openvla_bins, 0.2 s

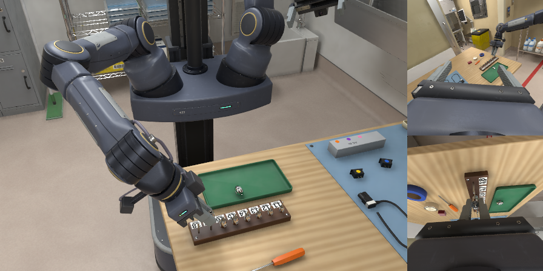R 8 162 723, 55 56 62, -28 -57 77, 16. L 271 -292 872, -30 72 -62, -86 8 51, 110. Camera 625, -2 -80 -60

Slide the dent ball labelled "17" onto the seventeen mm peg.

128 130 130 128 128 128 26 128 128 128 128 128 128 255
